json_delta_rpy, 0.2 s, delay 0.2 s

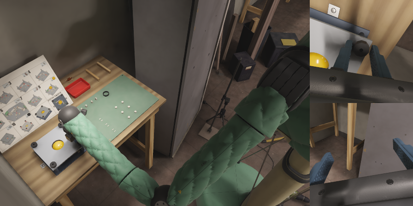R 243 -120 693, 80 58 -14, 59 -73 34, 110. L 635 709 938, 1 0 -100, -97 -22 -1, 33. Base. Camera -17 894 1983, 44 -45 -78, -69 -72 3

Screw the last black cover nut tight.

{"right": {"position": {"x": 0.3, "y": -0.3, "z": -0.2}}, "left": {"position": {"x": 0.3, "y": 0.1, "z": -0.6}, "rotation": {"roll": 0.1, "pitch": 0.3, "yaw": 7.6}}}
